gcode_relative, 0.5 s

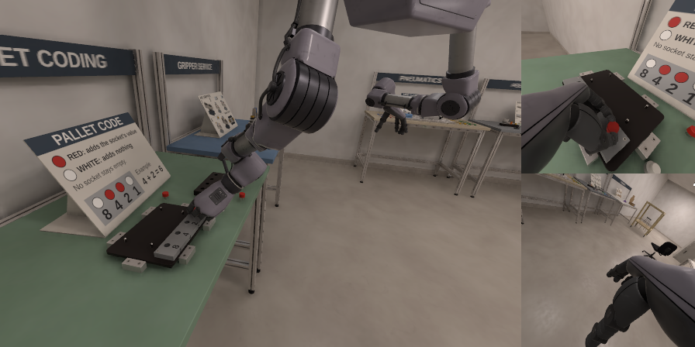R 330 -512 1060, 12 -4 -99, -31 -95 0, 96, tips 15 -12 123, 26 105 124, 5 106 125, -16 106 122, -40 102 103. L 217 458 897, 61 23 -76, 50 -85 14, 8, tips 13 -28 124, 21 -58 125, 5 -45 63, -12 -43 56, -28 -40 51. Base. Camera -431 597 1301, 81 -44 -39, -46 -89 6

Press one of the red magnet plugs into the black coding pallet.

T2 G91 G1 X0.6 Y-18.2 Z24.0 A1.3 B-0.6 C-2.2 S10.1
T2 M100 (thumb) -4.2 20.7 5.9
T2 M100 (index) 1.9 -19.4 8.5
